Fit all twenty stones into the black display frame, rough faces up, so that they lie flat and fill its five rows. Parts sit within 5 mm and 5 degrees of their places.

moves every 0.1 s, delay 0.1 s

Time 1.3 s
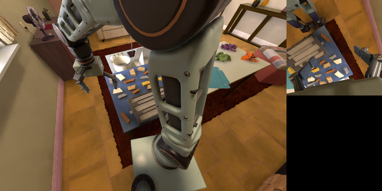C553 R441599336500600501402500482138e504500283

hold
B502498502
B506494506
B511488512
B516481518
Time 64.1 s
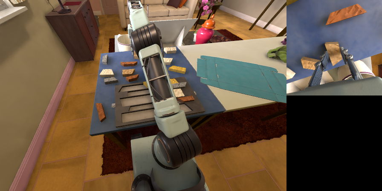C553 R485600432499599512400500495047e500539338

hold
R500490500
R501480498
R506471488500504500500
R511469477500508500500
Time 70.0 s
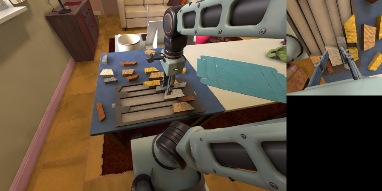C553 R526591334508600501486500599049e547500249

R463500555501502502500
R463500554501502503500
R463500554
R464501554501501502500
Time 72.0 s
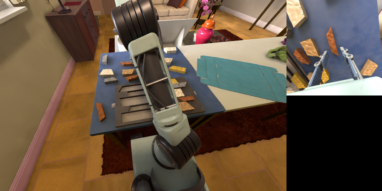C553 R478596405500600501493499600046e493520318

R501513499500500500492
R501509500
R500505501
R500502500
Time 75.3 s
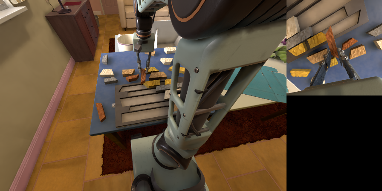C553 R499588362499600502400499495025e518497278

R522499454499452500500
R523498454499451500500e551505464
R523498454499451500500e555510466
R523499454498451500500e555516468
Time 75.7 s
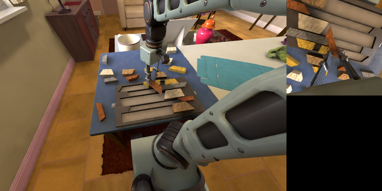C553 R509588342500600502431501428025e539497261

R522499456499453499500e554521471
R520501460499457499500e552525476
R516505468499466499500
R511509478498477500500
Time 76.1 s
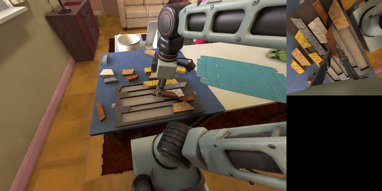C553 R519589323500600502495502400025e564507247

R506509488498488500500
R502507496499496499500
R500503499
R500501500
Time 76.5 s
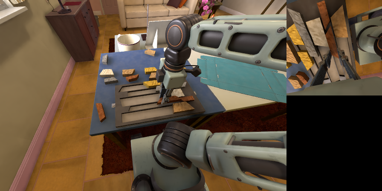C553 R522593316499600501517501402025e571512245

hold
hold
hold
R500503500
R501508500500500501500
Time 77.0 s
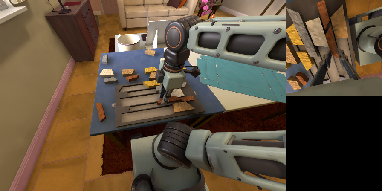C553 R522593316500600501517501401025e571511245

R502509500
R502507500
R501506500
R501505501
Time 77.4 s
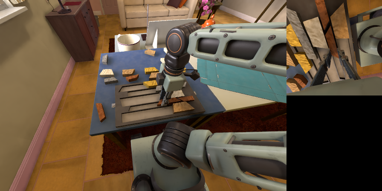C553 R522597316498600500517501402025e571511245

R501503501
R501502500
hold
hold
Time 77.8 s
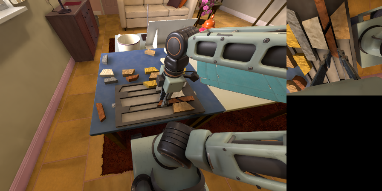C553 R523599317499600500517501401025e571511245

hold
R500501500500500500510
R500501500500500500509
hold
hold
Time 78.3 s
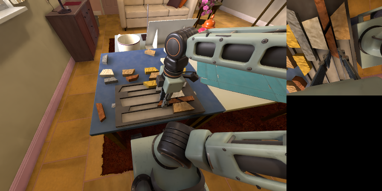C553 R523599317499600501517501401032e571511245

hold
hold
R500489501500500500540
R501479506500500500540
R503479522500501500540e493493513
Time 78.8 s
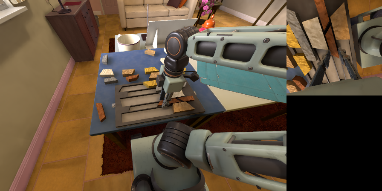C553 R523597317499600501517501401035e571511245

R505485540500503500535e482484526
R508493553500504500500e470478535
R509498558500504500500e462478539
R509500556501503500500
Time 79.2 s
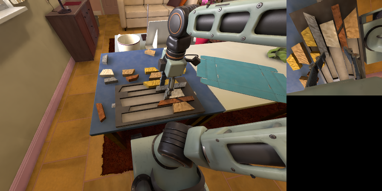C553 R525591332499600500514500401076e564505255

R507501549501503499500
R506501542501503499500
R504500531502502499500
R504498520e477497512
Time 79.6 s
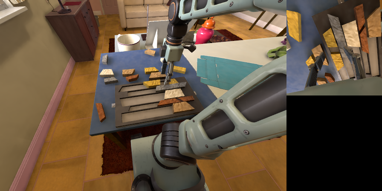C553 R529591354499600499509499400076e542498271

R503499517502501500500e500501512
R502500517
R503500516501501500500
R503500515
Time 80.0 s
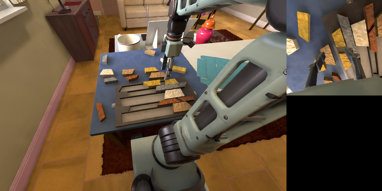C553 R530590362499600501508501400076e540498277

R502500515500501500500e523508517
R503500521500502500500e526511522
R506499538501503500500
R508499554501503500500
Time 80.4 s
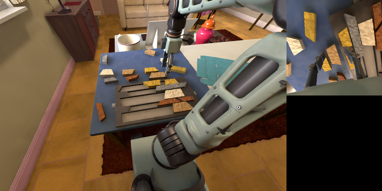C553 R531590370499600500506501400076e551502285

R509501560500504499500
R509501561500504499500e506532556
R508500557501503500500e498530549
R508499551502503500500
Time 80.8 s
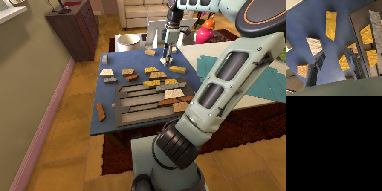C553 R535591394500600500500500400076e558515310

R506501536
R504503523501501499500
R502503511
R500503504
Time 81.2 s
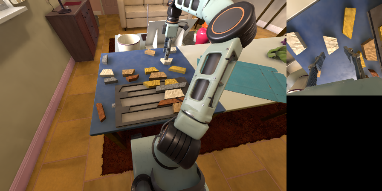C553 R538592411500600500497500400076e556526325

R500502500
hold
hold
hold
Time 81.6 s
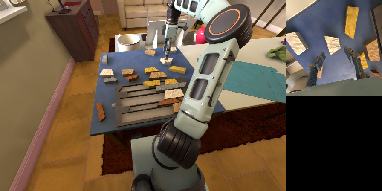C553 R538593412500600500496500400076e556527326

R500510499500501501492
R501520499500501501490
R501519500
R500514500500500500492
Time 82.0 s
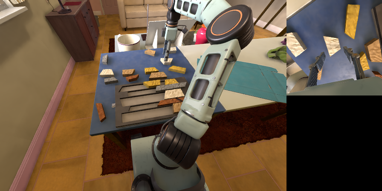C553 R538597412500600500496500400070e558527326

R500509500
R500506500
hold
hold
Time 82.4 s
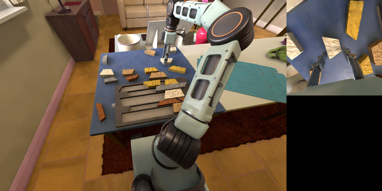C553 R538602412500600500496500400062e559528326

R500500500500500500480
hold
hold
hold
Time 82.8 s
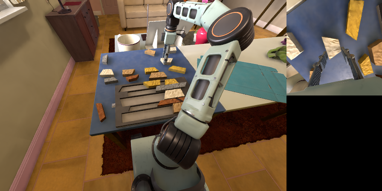C553 R538602412500600500496500400054e559528326

hold
hold
hold
hold
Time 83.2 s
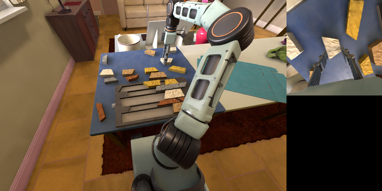C553 R538602412500600500496500400054e559528326

R500491500
R500481498
R497470490500499500500e493487490
R493466480e493479481
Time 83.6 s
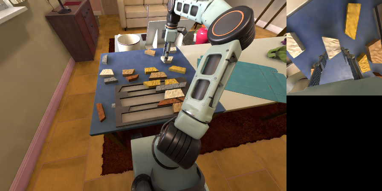C553 R538597411499600500496500400054e558527325

R488474462500497499500
R484487447500496499500
R481496440499496500500
R481499440499496500500e488468447
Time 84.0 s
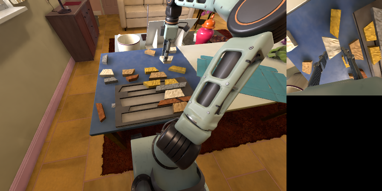C553 R532588393500600502500502400054e557515311

R481500440499496500500e479469444
R482499443499496500500e471473446
R487500457498497500500e471482459
R491500472498498500500e470488472
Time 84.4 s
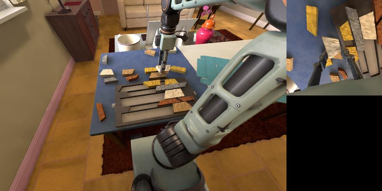C553 R524588368500600501507501400054e548501286

R493499480499498501500e472492478
R494500480e483495481
R495501480499499500500e503499485
R494500479499498500500e523502488
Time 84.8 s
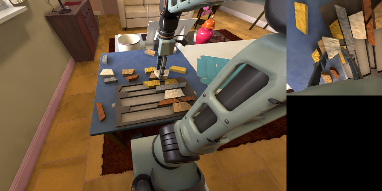C553 R521588358500600501509501400054e537497275

R489499469500497500500e541507483
R485499456500497500500e545510475
R484499449500496500500e540512472
R484500448499496501500
